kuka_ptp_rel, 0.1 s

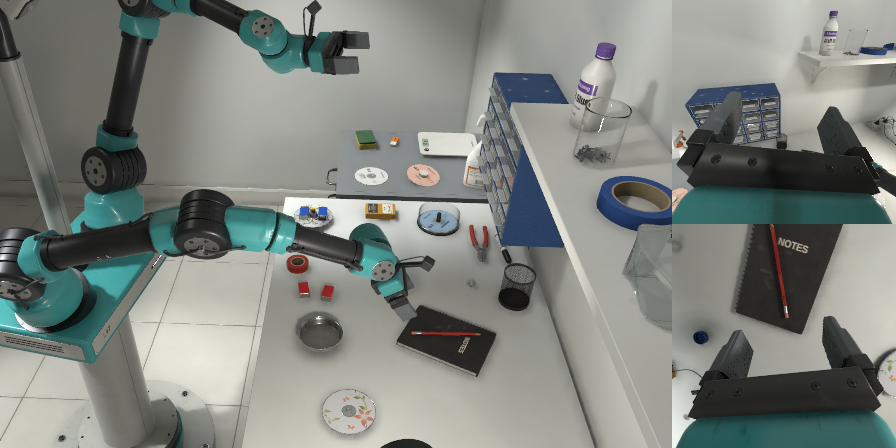R joints -11 67 54 149 -35 16, 855 18 129, 50 10 -86, 19 -98 0, 87. L joints -17 9 98 29 -25 122, 676 241 639, 99 -6 11, -4 -98 -17, 94. Camera 914 -1098 1169, -17 79 -60, 98 22 2

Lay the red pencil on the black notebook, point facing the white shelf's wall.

R: PTP_REL {A1 -0.14, A2 -1.00, A3 1.44, A4 -0.40, A5 0.30, A6 0.59}
R: GRIP(94.0)
